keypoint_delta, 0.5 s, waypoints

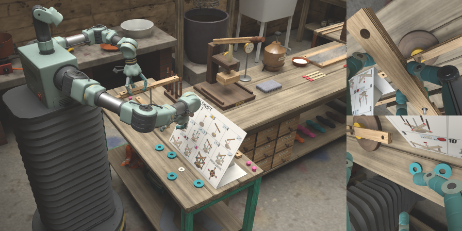R -3 1022 1429, -31 83 47, 5 51 -86, 102, tips 0 -85 146, 20 12 147, -60 34 147. L -214 964 1679, 7 99 -8, -52 11 85, 57, tips 0 13 145, 39 -29 147, -39 -29 147. Base. Camera 1959, 0 56 83, 100 1 0

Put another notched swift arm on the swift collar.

R500500500500502496500498504t500500500i500500500m500500500 L500611500508498487492502512t500490495i500506500m501507500
